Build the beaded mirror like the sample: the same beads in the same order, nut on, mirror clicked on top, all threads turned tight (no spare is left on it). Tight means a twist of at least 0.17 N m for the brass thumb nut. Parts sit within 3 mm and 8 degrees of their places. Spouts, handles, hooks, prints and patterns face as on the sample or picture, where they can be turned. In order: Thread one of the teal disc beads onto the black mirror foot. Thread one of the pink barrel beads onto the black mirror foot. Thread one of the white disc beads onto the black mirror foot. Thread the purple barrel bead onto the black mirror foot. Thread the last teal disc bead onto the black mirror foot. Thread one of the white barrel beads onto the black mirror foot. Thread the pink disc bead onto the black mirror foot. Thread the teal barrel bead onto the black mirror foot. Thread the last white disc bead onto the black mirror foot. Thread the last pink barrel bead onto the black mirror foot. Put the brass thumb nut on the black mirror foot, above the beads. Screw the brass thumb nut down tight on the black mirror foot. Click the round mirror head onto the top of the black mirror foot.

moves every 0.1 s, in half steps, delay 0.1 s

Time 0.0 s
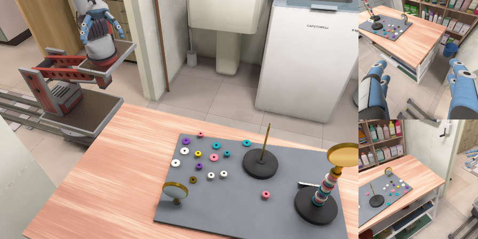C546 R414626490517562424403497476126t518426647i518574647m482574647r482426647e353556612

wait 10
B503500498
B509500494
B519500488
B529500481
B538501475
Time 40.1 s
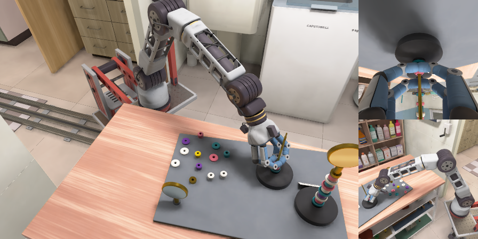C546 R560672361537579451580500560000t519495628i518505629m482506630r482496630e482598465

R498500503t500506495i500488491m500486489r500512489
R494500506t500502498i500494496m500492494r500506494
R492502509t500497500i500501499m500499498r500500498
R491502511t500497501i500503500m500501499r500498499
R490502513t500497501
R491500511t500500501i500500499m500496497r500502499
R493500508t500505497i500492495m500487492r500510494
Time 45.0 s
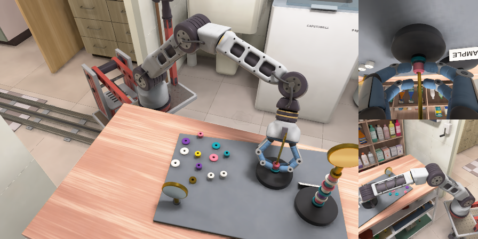C546 R558672357478577440594500465022t518480630i518518630m482517629r482483629e504612458

Rt500505500
Rt500505500m500495500r500505500
Rt500504500
Rt500502498i500494497m500495497r500505497
Rt500502498i500492497m500495497r500505497
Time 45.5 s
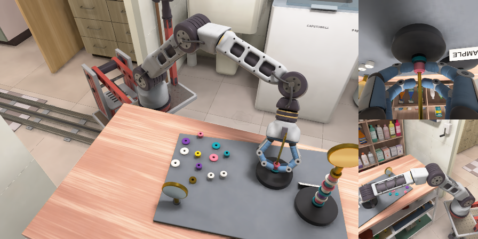C546 R558672357478577440594500465017t518486631i518520631m482512630r482488630e504612458

Rt500503498i500491497m500494497r500506497
Rt500505498m500495498r500505498
Rt500506497i500492497m500495498r500505498
Rt500507497i500490496m500495498r500505498
Rt500508497i500489496m500494498r500505498
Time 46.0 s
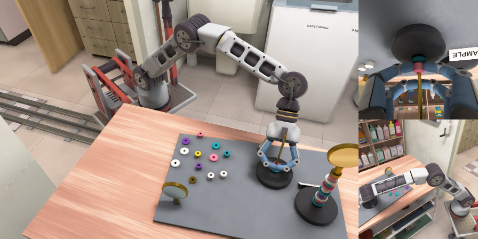C546 R558672357478577440594500465015t518486630i518517630m482506627r482494627e504612458

Rt500507497i500490496m500496499
Rt500505497i500491496m500497499r500503499
Rt500504498i500493497m500499500r500501500
R496500502t500503498m500500501
R494500506i500495498m500501500r500500501
R490500508m500501500r500499500
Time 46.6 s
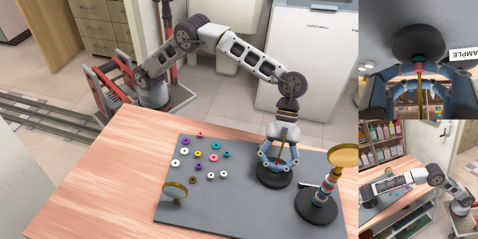C546 R558672357478577440594500465015t518487630i518518631m482507629r482493629e503611459

R489502510t500502499
R488502509i500492497m500499499r500501499
R488502509t500500502i500490499m500504502r500496502
R485504510i500487498m500504502
R486504508t500500501i500484496
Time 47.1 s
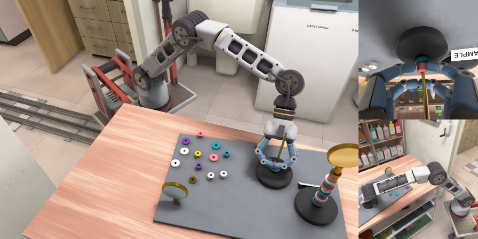C546 R556671359478577440594499465019t518489630i518524634m482509630r482491630e501609461

Ri500480494
Ri500476491
R500500500500500500500i500474490
Ri500472488
Ri500472486
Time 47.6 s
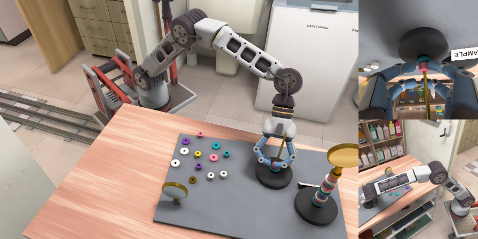C546 R557671360479577440593497464017t518489631i518522636m482511631r482489631e501609461

Ri500473485
Ri500474483
Ri500475483
R490500501i500475482
R486500503501500503500i500475481
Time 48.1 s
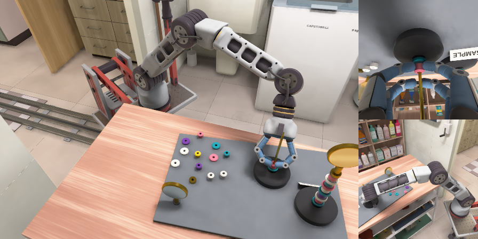C546 R557671360479577440593498465012t518487632i518516634m482511631r482489631e501609461

R482500503t500503498i500475481
R480502502501500505500i500476481
R483502501i500494495
R490504505501500503500t500501500i500512510
R491500506i500518514
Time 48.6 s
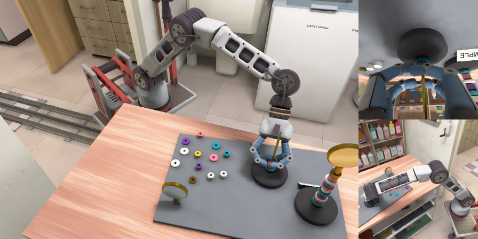C546 R553671361477577440593500464000t518489631i518494617m482511631r482489631e500607462

R493502508
R492500509i500511508
R491500506i500507504
R491500506i500505503
R490500508
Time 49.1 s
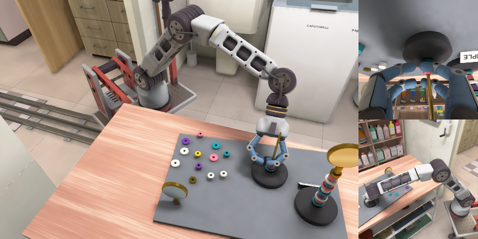C546 R551672363477577440593501464007t518488631i518512631m482511631r482489631e498605464

R490500508i500501500
R492500509i500498499
R494500510
R493500512m500496498
R491500511m500494497
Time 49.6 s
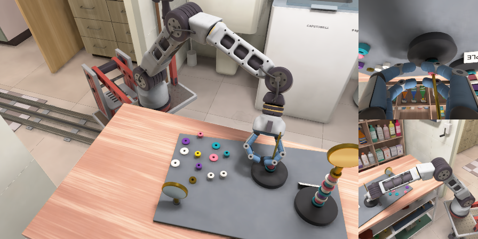C546 R549672364476577440593501464007t518489631i518512631m482517633r482489631e496604465

R490500513m500491496
R491500511m500489495
R494500510m500487494
Rm500486494
Rm500485493
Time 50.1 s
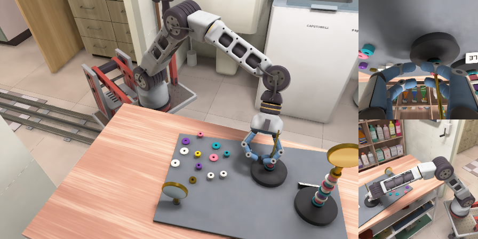C546 R548671366476577441593501464007t518489631i518512631m482519633r482489631e495603466

Rm500484493
R498502503t500497499i500503499m500486492r500496500
R502500501t500493500i500507500m500490493r500493500
R505496496t500490500i500510500m500496494r500490500
R508492495t500489500i500511500m500501495r500489500
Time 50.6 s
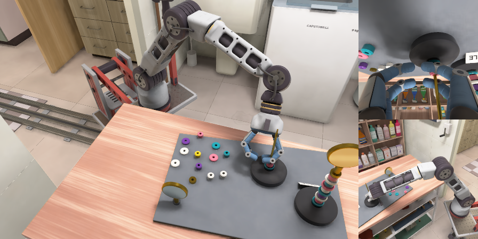C546 R548671365476577441593501464016t518484631i518516631m482516630r482484631e496603465

R512490496t500490501i500510500m500506496r500490500
R515490495m500509499
R519490493t500497500i500508501m500510500
R519488493i500508502m500508501
R520490494i500507502m500506501
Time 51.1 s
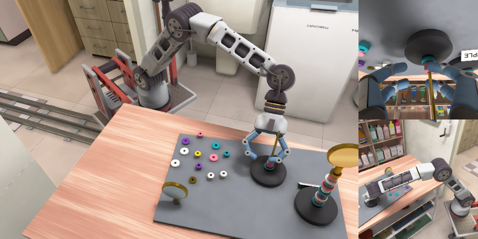C546 R551669364477577441593501464037t518472631i518526630m482524627r482473631e498605464

R519492495i500502501m500503503
R520492503i500498500m500501503
R519492519
R520492536m500499501
R520494552
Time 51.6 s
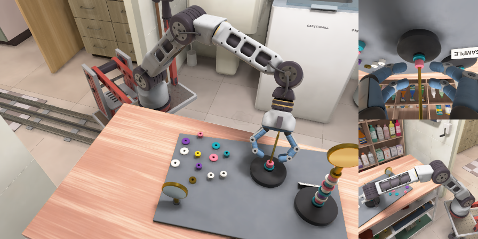C546 R556667365477577440593501464040t518472631i518528631m482528630r482473631e501606465

R506494555500496500500
R467498543500484500500
R426498525502474501500
R399498511503468499500
R389502505503466499500
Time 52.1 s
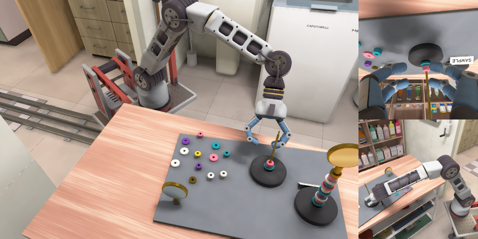C546 R548666376484577438597501477039t518472631i518528631m482528631r482473631e486594476

R386500503501466498500
R386502503502466501500
R385500505502466501500
R387504504502466501500
R396506509500468500500
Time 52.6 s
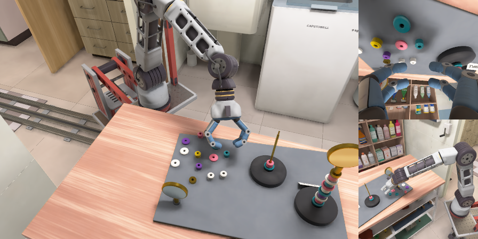C546 R519667376505578437600501509039t518472631i518528631m482528631r482473631e463585489

R406512513500470500500
R415516516502474501500
R423520519502476501500
R434520521501478503500
R450518517501482503500
